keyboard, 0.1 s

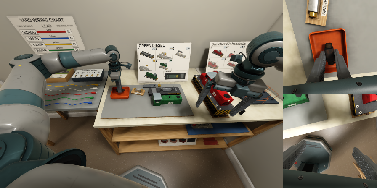R 324 372 262, 0 100 0, 94 0 -33, 128. L -153 504 519, 0 100 0, 4 0 -100, 23. Camera 564, 0 73 68, 100 0 0

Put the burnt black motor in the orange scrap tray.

L> f4 x23
